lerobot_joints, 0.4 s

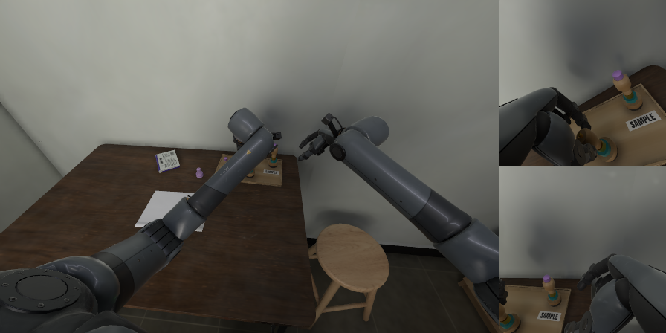R joints 59 31 -49 84 55 -54 69, 698 52 143, -9 62 -78, 100 3 -8, 31, tips 17 13 124, 26 79 125, 6 44 75, -13 40 67. L joints 34 21 -18 94 4 -94 48, 661 234 93, 1 0 -100, -90 -43 0, 9, tips 18 -28 123, 25 -63 125, 6 -45 63, -14 -43 56. Torso joints 540. Base. Head 21 41. Camera 128 29 553, 70 26 -66, 35 -94 0
{"right_j1.pos": 58.8, "right_j2.pos": 30.7, "right_j3.pos": -48.6, "right_j4.pos": 83.9, "right_j5.pos": 54.7, "right_j6.pos": -54.3, "right_j7.pos": 68.7, "right_grip.pos": 33, "right_thumb_x.pos": 17.0, "right_thumb_y.pos": 13.4, "right_thumb_z.pos": 123.6, "right_index_x.pos": 26.5, "right_index_y.pos": 79.1, "right_index_z.pos": 125.0, "right_middle_x.pos": 5.6, "right_middle_y.pos": 43.7, "right_middle_z.pos": 75.0, "right_ring_x.pos": -13.1, "right_ring_y.pos": 39.9, "right_ring_z.pos": 66.8, "left_j1.pos": 33.8, "left_j2.pos": 21.4, "left_j3.pos": -17.6, "left_j4.pos": 94.0, "left_j5.pos": 3.6, "left_j6.pos": -93.6, "left_j7.pos": 48.3, "left_grip.pos": 10, "left_thumb_x.pos": 18.0, "left_thumb_y.pos": -28.0, "left_thumb_z.pos": 123.5, "left_index_x.pos": 24.9, "left_index_y.pos": -62.8, "left_index_z.pos": 124.6, "left_middle_x.pos": 5.6, "left_middle_y.pos": -44.9, "left_middle_z.pos": 63.2, "left_ring_x.pos": -13.6, "left_ring_y.pos": -43.2, "left_ring_z.pos": 56.4, "t1.pos": 540.5, "forward.pos": 0.0, "left.pos": 0.0, "turn_left.pos": 0.0, "pan.pos": 20.6, "tilt.pos": 41.3}

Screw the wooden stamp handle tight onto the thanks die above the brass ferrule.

{"right_j1.pos": 58.9, "right_j2.pos": 30.6, "right_j3.pos": -48.7, "right_j4.pos": 83.5, "right_j5.pos": 54.9, "right_j6.pos": -54.3, "right_j7.pos": 68.6, "right_grip.pos": 33, "right_thumb_x.pos": 17.1, "right_thumb_y.pos": 13.2, "right_thumb_z.pos": 123.6, "right_index_x.pos": 26.4, "right_index_y.pos": 79.3, "right_index_z.pos": 125.0, "right_middle_x.pos": 5.6, "right_middle_y.pos": 43.5, "right_middle_z.pos": 75.2, "right_ring_x.pos": -13.1, "right_ring_y.pos": 39.9, "right_ring_z.pos": 66.1, "left_j1.pos": 32.8, "left_j2.pos": 31.3, "left_j3.pos": -11.0, "left_j4.pos": 94.3, "left_j5.pos": 42.2, "left_j6.pos": -81.2, "left_j7.pos": -1.8, "left_grip.pos": 0, "left_thumb_x.pos": 24.0, "left_thumb_y.pos": -58.9, "left_thumb_z.pos": 111.5, "left_index_x.pos": 22.4, "left_index_y.pos": -33.4, "left_index_z.pos": 110.3, "left_middle_x.pos": 5.6, "left_middle_y.pos": -44.4, "left_middle_z.pos": 63.6, "left_ring_x.pos": -13.5, "left_ring_y.pos": -42.8, "left_ring_z.pos": 56.4, "t1.pos": 540.1, "forward.pos": 0.0, "left.pos": 0.0, "turn_left.pos": 0.0, "pan.pos": 20.8, "tilt.pos": 41.3}
